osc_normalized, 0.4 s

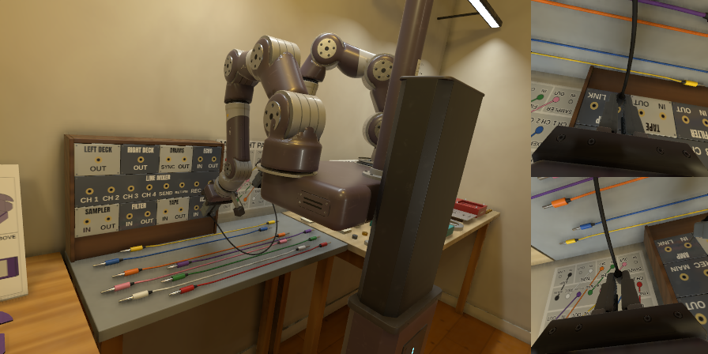R 408 -42 213, 64 -3 -76, 4 100 0, 12. L 430 145 125, 64 -1 -76, 1 100 0, 12. Base. Camera -372 647 456, 72 -66 -21, -65 -75 12

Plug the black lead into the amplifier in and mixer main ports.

[0.007, 0.128, -0.024, -0.002, 0.003, 0.053, 1.00, 0.000, 0.003, 0.000, 0.000, 0.000, 0.000, 1.00, 0.000, 0.000, 0.000]
